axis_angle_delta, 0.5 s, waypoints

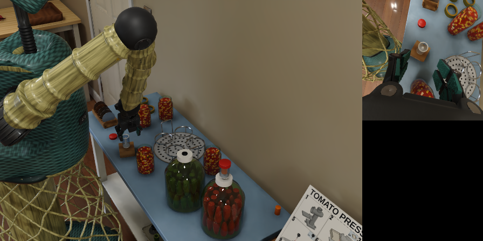R 297 192 920, -23 42 -88, 80 59 7, 66. Camera 837 -1118 1911, -19 81 -56, 98 22 -2

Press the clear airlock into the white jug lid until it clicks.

position: -2.7 2.6 -3.5; rotation: 0.02 0.53 -0.85 9.2
